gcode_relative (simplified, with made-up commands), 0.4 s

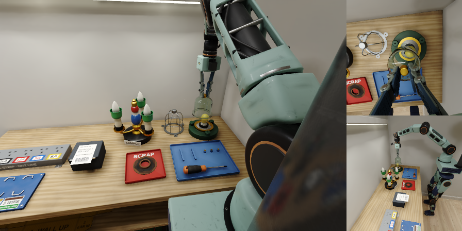R 657 -89 255, -1 0 -100, 16 -99 0, 21. Base. Camera -87 187 580, 85 -13 -51, -14 -99 2

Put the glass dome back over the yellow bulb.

G91 G1 X15.5 Y-22.6 Z-43.6 A0.0 B0.0 C0.0 S0.0
